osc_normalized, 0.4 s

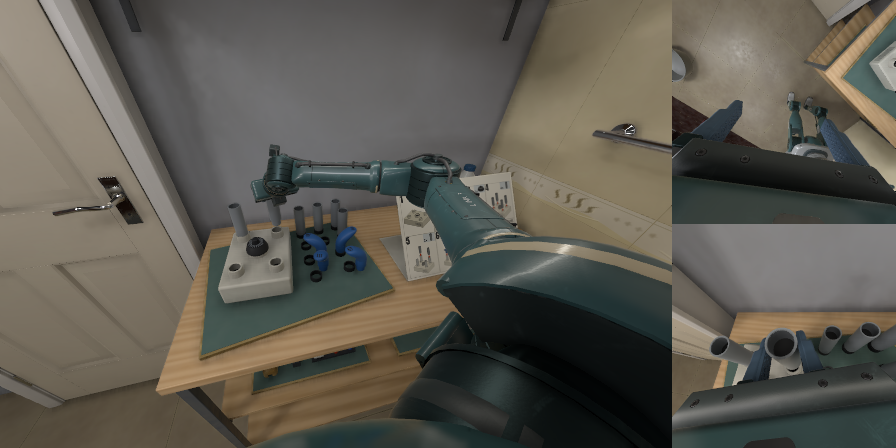R 667 -298 227, 76 -16 -63, -21 -98 0, 34. L 436 323 496, 0 0 -100, 0 -100 0, 110. Base. Head -41 36. Camera 96 -57 548, 61 -53 -58, -66 -75 0

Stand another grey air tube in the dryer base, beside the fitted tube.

[0.003, 0.019, -0.055, -0.001, 0.000, 0.007, 0.49, 0.000, 0.000, 0.000, 0.000, 0.000, 0.000, -1.00, 0.000, 0.000, 0.000, 0.000, 0.000]
